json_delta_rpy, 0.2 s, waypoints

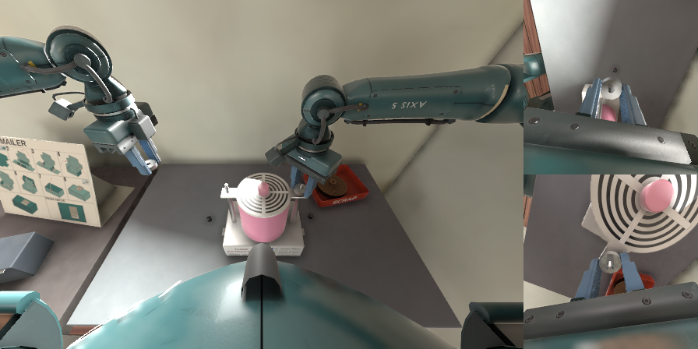R 380 -97 233, 0 -1 -100, 73 69 -1, 30. L 403 255 289, 0 0 -100, 99 -14 0, 28. Base. Head 0 46. Camera 110 -1 557, 70 0 -72, 0 -100 0

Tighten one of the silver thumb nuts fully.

{"right": {"position": {"x": -0.6, "y": 2.8, "z": -0.6}, "rotation": {"roll": 0.2, "pitch": -0.4, "yaw": -54.3}, "grip": 0.01}, "left": {"position": {"x": 0.3, "y": 0.6, "z": 0.0}, "grip": 0.01}, "base": {"forward": 0.5, "left": 0.2, "turn_left": 0.0}}
